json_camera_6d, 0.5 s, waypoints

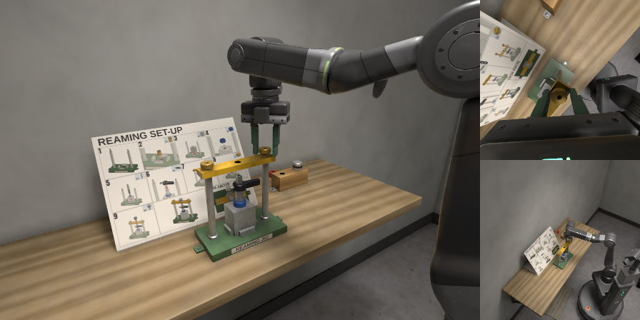R 65 -25 665, 3 94 35, 94 9 -34, 39. Base. Camera 435, -4 -94 -35
{"arm": {"position": [0.065, -0.025, 0.665], "rotation": [0.346, -0.337, 0.876, 0.938, 0.091, -0.335], "gripper": 0.039}, "base": [0.000, 0.000, 0.000]}

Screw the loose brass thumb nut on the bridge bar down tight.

{"arm": {"position": [0.065, -0.026, 0.666], "rotation": [-0.673, -0.230, 0.703, 0.738, -0.259, 0.623], "gripper": 0.039}, "base": [0.000, 0.000, 0.000]}
